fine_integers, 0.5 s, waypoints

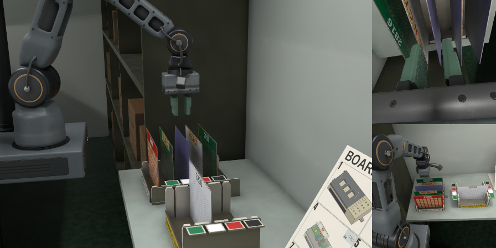R 453 -76 230, 0 0 -100, -100 -5 0, 23. Base. Camera 260 -1290 531, 16 95 -27, 99 -17 -1
45289,-7634,22999,22703,-21702,84,2328,0,0,0

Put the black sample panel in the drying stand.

45180,-7640,14083,22649,-21634,85,2328,11,0,5
